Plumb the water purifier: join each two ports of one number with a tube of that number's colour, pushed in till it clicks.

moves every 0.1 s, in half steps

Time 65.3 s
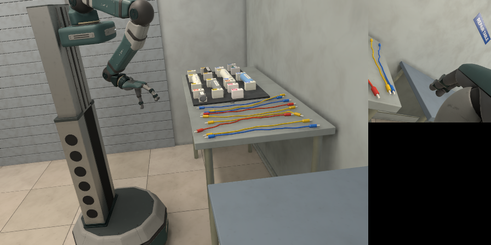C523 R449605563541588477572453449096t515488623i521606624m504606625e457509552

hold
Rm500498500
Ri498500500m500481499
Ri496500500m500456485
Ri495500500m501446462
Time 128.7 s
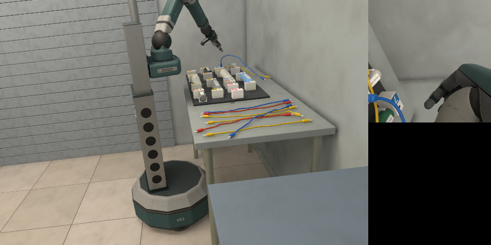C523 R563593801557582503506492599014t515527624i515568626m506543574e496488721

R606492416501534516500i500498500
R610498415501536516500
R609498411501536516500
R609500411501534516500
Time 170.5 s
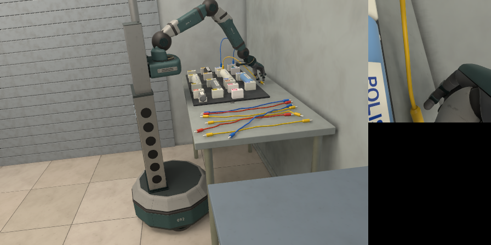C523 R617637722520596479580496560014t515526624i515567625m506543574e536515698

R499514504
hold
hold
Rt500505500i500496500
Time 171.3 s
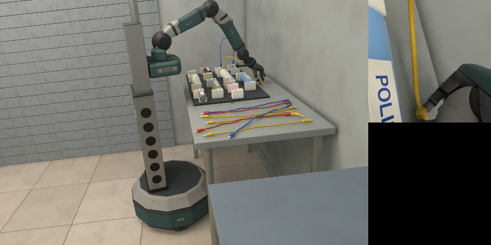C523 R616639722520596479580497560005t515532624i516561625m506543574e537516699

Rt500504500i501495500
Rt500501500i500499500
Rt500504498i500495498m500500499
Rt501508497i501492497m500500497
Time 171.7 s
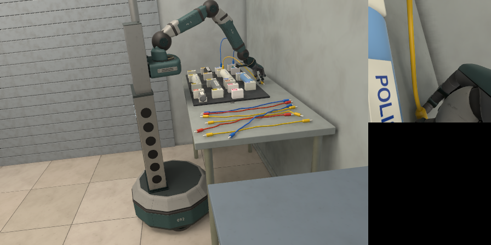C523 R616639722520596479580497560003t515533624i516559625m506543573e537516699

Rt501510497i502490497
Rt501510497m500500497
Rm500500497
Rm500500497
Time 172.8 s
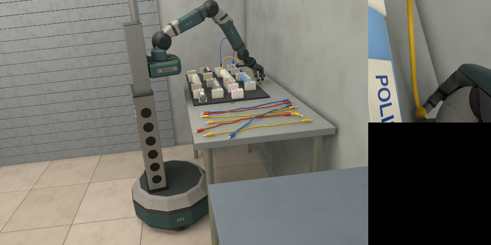C523 R616639722520596479580497560002t515534624i516559625m507544564e537516699

R500476498t502514495i502487495m500501499
R496450501502502500500t502516495i502485494
R482422517508506499500m500501499
R466406538514508500500i502485494
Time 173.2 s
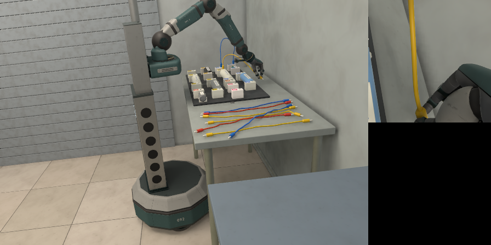C523 R614628724520596482581494558002t516534624i516558625m507545563e533510698

R452394554518508499500t502516494
R443394562522508500500
R436406569525510502500
R430420578529510503500
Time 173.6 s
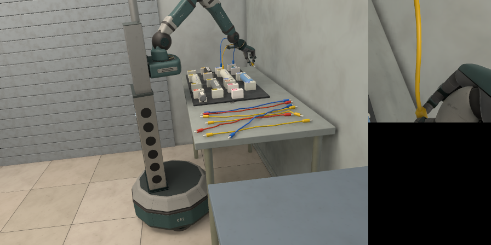C523 R602608738519598496584485551002t516535624i516558625m507545563e520493700

R423438587531510505500
R418454592533508505500
R414472597535508506500
R413484599538508510500
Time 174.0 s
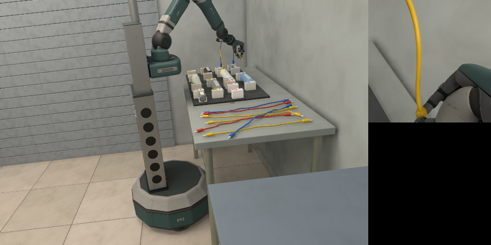C523 R586599757516597519588477541002t516535624i516558625m507545563e509485703

R411494601538506512500
R411500601536504512500
R411504601537502514500
R411504601537502518500
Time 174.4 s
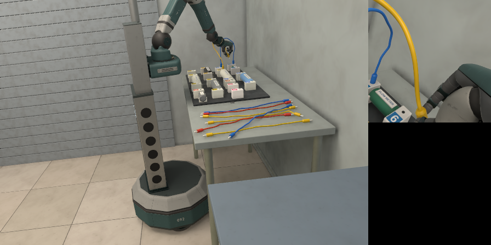C523 R568599778508590543592476532002t516535624i516558625m507545563e503485710

R409504602538502520500
R411504601538502520500
R413506599536500523500
R415508599534500523500
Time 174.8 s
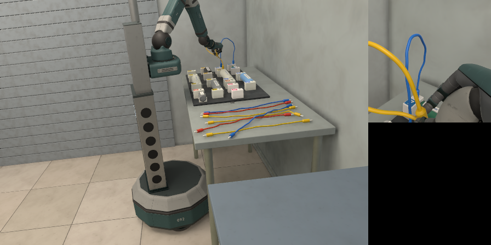C523 R550599799496576564595483526002t516535624i516558625m507545563e499489720

R416514595532498525500
R421522588530498524500
R437540571524498521500
R456560552517498516500
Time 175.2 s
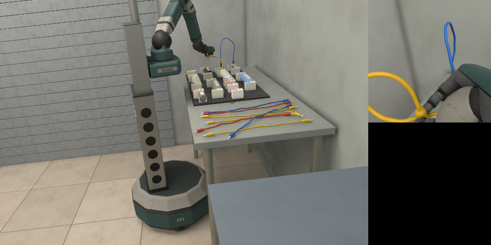C523 R535605815485562577597493525002t516535624i516558625m507545563e496496731

R474568528509500509500
R487560510505500503500
R496536501
hold
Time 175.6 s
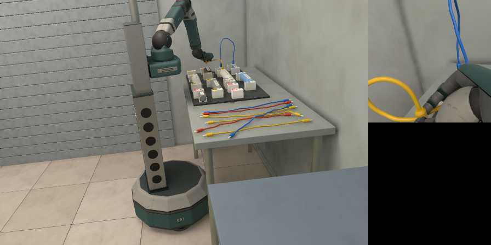C523 R533615818483559579597495525002t516535624i516558625m507545563e498506739

hold
hold
R500510502
R500520502
R500522502
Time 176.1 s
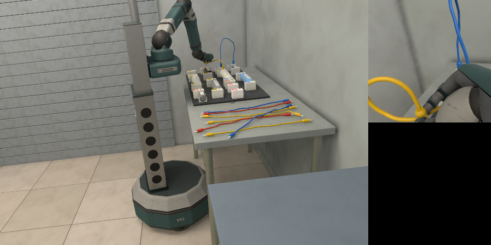C523 R533617818483559579597495525002t516535624i516558625m507545563e499508740

R500516502
R500512500
R500510500
R500508498
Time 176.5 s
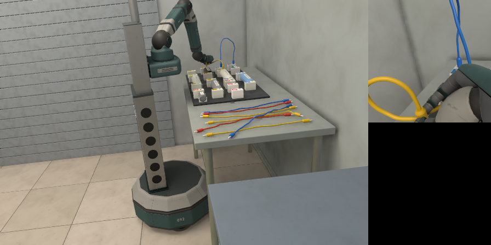C523 R533620818483559579597495525002t516535624i516558625m507545563e499510741

R500506498502500498500
R499506496
R500508498501500496500
R500506498
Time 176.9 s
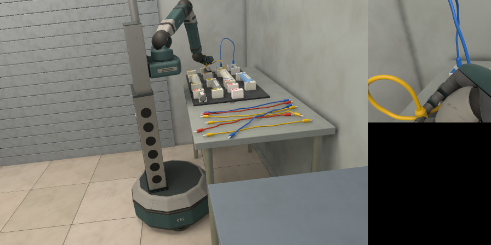C523 R533621818484558580597493525002t516535624i516558625m507545563e500512742

hold
hold
R498504498503496491500t500519493i503482493
R495506497505494483500t502529488i505473487
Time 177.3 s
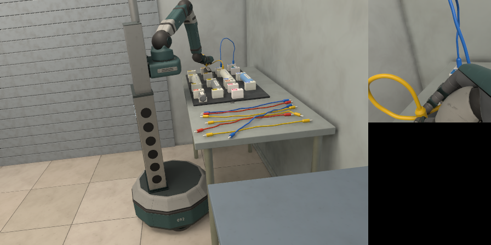C523 R533621818485558580596490526002t517535624i516558625m507545563e500513742

R495510497504496485500t502530487i506472486
R498514498t502530486
R500514500i506471485
R500518500
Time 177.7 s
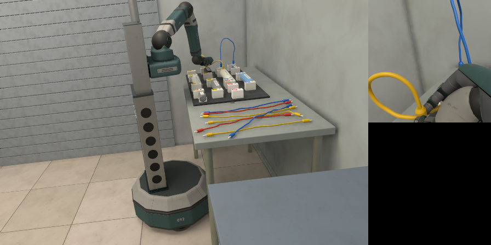C523 R532622817487557581595483527001t517536624i516558625m507545563e501515743

R500520500
R500522500498500500500
R500516500
hold
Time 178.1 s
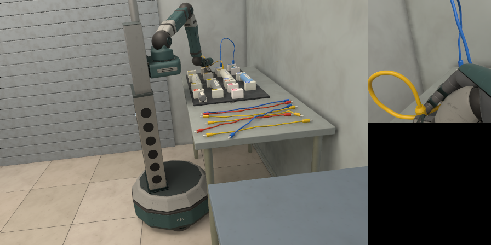C523 R533624817487557581595482527001t519536624i516558625m507545563e501517744

hold
R500504500
R500496500
R500496500
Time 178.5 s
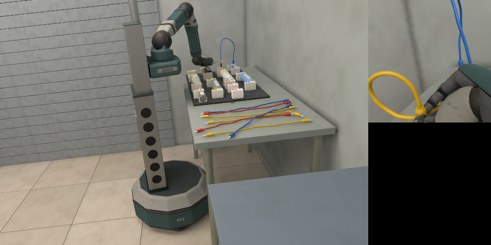C523 R533623818487557581595483527001t518536624i516558625m507545563e501516744

R500496500t501529487
Rt500520492i504479491m500500502
Rt499504498i501496498m500499504
Rt498492500i500508500m500497508
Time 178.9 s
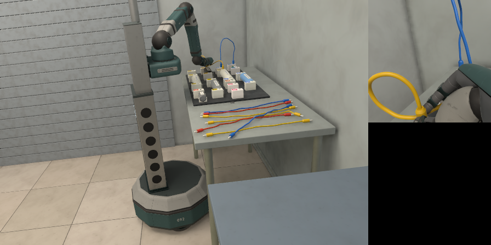C523 R533623818487558581595483528003t517534624i516559625m507544566e501516744

Rt498491501i499509501m500499509
Rt498491501i499509501
Rt499496500i499504500
Rm499501502
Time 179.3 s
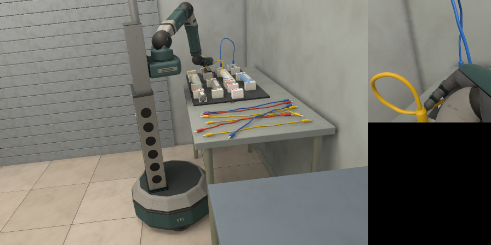C523 R533623818487558581595483528015t515526624i515568625m506544574e501516743

Rt500501500i500499500
hold
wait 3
R504488477500502500500
R511472454500506500500
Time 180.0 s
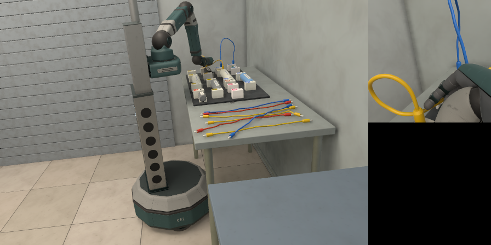C523 R533622815488558581595483526014t515526624i515568626m506544574e501515743

R523448427498510500500
R532436410496514501500
R541446392496518501500
R548466381496522501500
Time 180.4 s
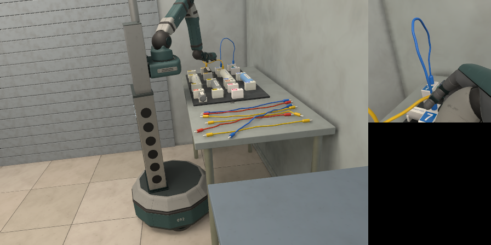C523 R540611796496559580597484516014t515526624i515568626m506544574e503502732

R551484376494524503500
R551492374494526503500
R550496372494526503500
R552498372494528501500
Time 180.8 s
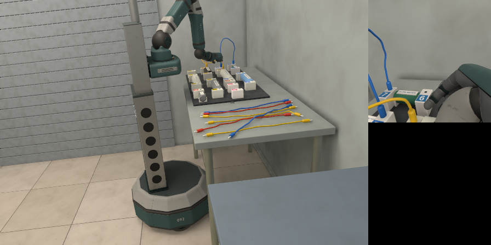C523 R551609770509562578599486499014t515527624i515568626m506544574e508496721

R554500372494530501500
R552500372494530503500
R552498370494532503500
R552500370494532503500
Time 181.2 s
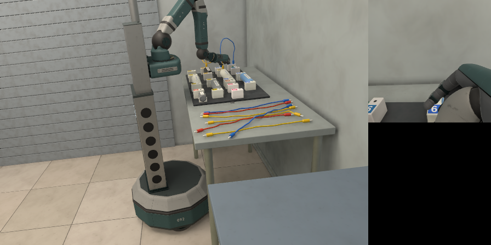C523 R561609745524565572597488479014t515527624i515568626m506544574e515493709

R554500370494532503500
R554500372497534505500
R554500370497534505500
R554500370495534505500
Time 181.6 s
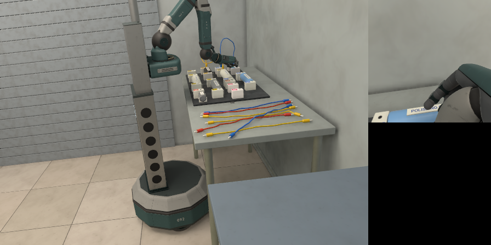C523 R572609719537568564590490458014t515527624i515568626m506544574e519491695

R554500370495532505500
R554500370497532505500
R552500368497532505500
R554500368497530505500
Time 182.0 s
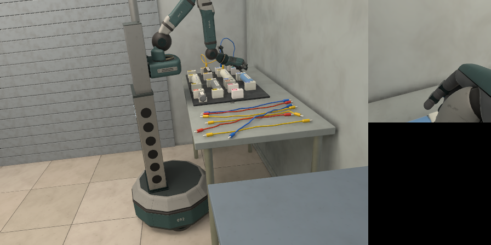C523 R583609694547570553579492440014t515527624i515568626m506544574e520490682

R554500368497530505500
R554500368497528505500
R553500366497528505500
R553498366497526507500
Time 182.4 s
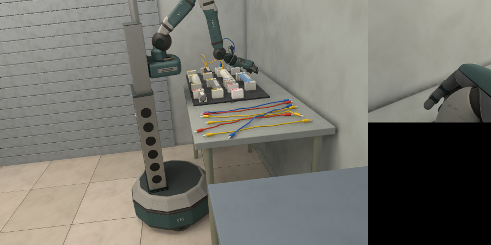C523 R594609668554573542567494426014t515527624i515568626m506544574e521490670

R553500366499524506500
R553500366499524504500
R553500366499522504500
R552502368499520506500
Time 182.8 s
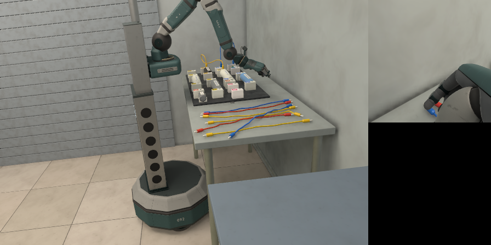C523 R605609643557575533555496416014t515527624i515568626m506544574e521493660

R550508370499518506500
R547516375499516504500
R544530384499514504500
R540546396501512504500
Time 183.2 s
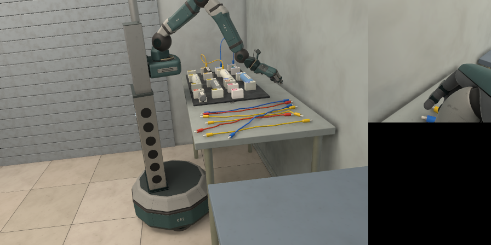C523 R615614619557578527545498411014t515527624i515568626m506544574e525500650

R530566420500510502500
R519580444500506502500
R510584464498504500500
R508576474
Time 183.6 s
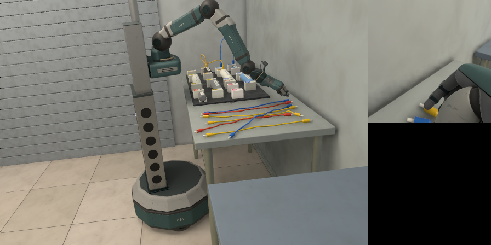C523 R619629609557578525542498409014t515527624i515568626m506544574e531515643

R504548485500502500500
hold
R497500496
hold
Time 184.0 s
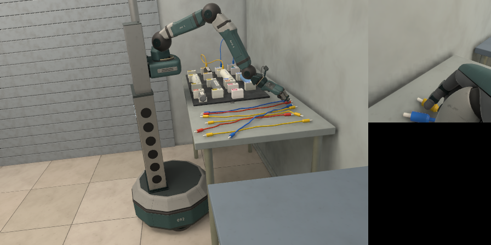C523 R619633608557578524541498409014t515527624i515568626m506544574e533520641

hold
hold
R513506494t500503499i500497499m500500499
R524516486502502500500t501507498i501493498m500500498
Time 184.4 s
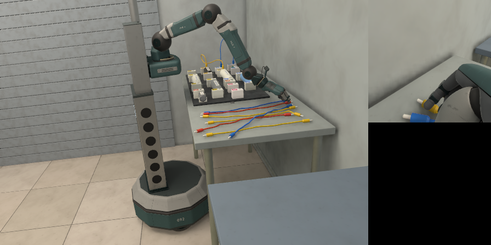C523 R621634607557578524541498409012t515528624i515566625m506544574e533521641

R522524486t500502500i500498500m501500500
R511526492t500503500i500496500m500500499
R504524497t500506499i500494499m500500497
R502522498500500498500t500498500i500501500m500500501
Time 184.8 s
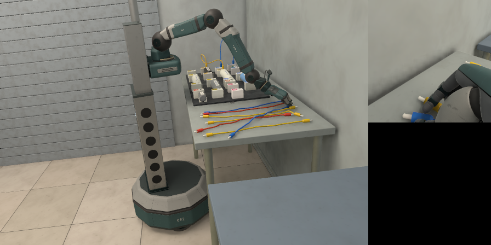C523 R623639606557578525540499408003t516534623i516560624m506544571e535527640

R500514498i499504501m500500502
Rt499495501i499505501
hold
Ri500499500
Rt501504499i501495499m500500499
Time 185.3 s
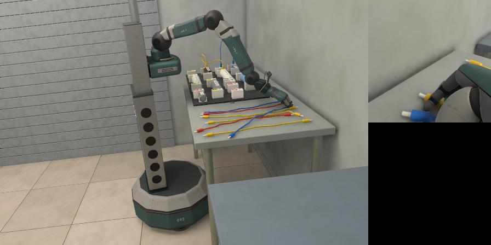C523 R623641605558578524540499408011t515528624i515565625m506544574e536528639

R502500500t500500501i500501500m500500501
R502502500t500504500i500498500m500499500
Rt501507499i501495499m500500497
Rt500499500i499500500m499500500
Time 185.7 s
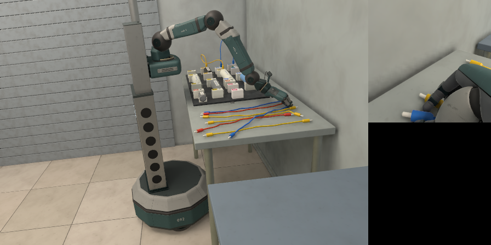C523 R623641605558578524540499408005t516533624i516561625m506543573e536529639

Rt500503501i500497501m500500501
Rt500501500i500499500
Rt500507498i501493498m500500498
Rt500508497i501493497m500500497
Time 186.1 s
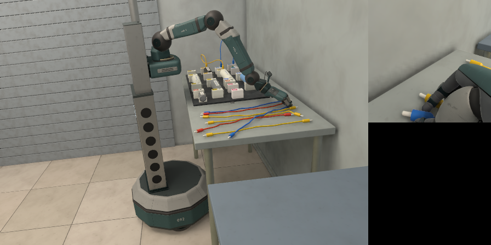C523 R623641605558578524540499408003t516534624i516560625m506543573e536529639

Rt500505499i501496499m500500497
Rt499503499i500497499m500500497
Rm500500497
Rm500500497
Rm500500497
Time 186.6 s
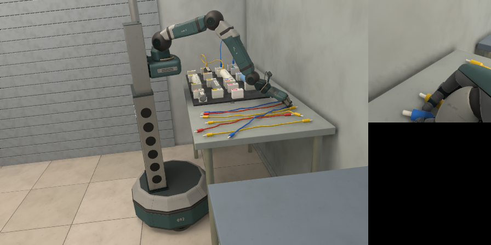C523 R623641605558578524540499408003t516534624i516560625m506544568e536529639

hold
hold
R500480500t500507498i501494498
R499454506500498500500t500508498i501493498m500501498
R500424522494492503500
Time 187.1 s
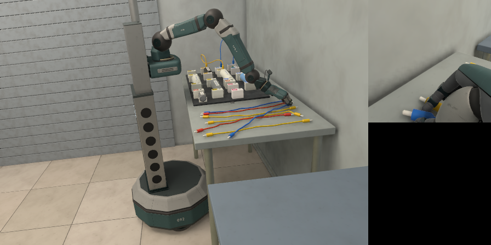C523 R623637606558578524540499409002t516534624i516560625m506544566e535525640

R499404543490486504500m500501497
R499392559486480504500t501508498i501492498
R499388567485478506500t501510497i502490497
R500388573483476507500t501512496i502488496
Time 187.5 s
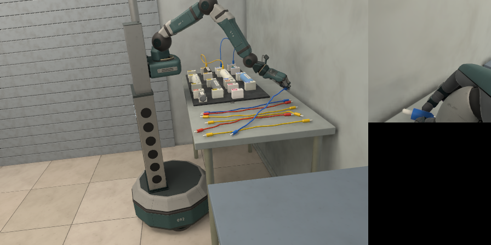C523 R622616616553582524551492415002t516535624i516560625m506545563e529507647

R498388577481472507500t501514495i502486495
R500392585477468508500t501516494i502484494
R501398591473464506500t502517494i503483493
R499412595467460507500
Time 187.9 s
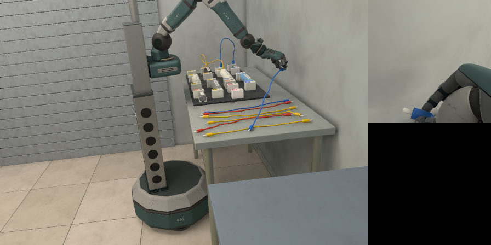C523 R622594632544587521569482430002t516536624i516559625m506545563e519491658

R499424595465456508500
R499438593463456508500
R498450589462456506500
R498460587462456504500t501514495i502486495m500500499
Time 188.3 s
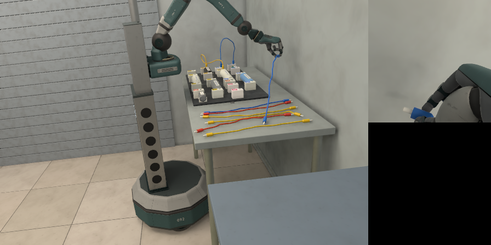C523 R621581649535593509587471461002t516535624i516559625m506545563e511483666

R498466587462456504500t501512496i502488496
R494472590462456502500t500511497i502490497
R491478593462456500500t500509497i501492497
R485488596464456500500t500507498i501493498
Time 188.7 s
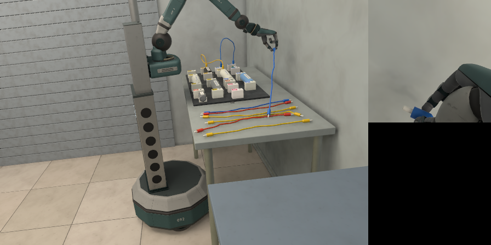C523 R619575666533594493594467498002t517535624i516560625m507545562e507479673

R482498600463456498500
R475512607463454498500
R468524613465454496500
R462536618469456495500t500504499i501496499
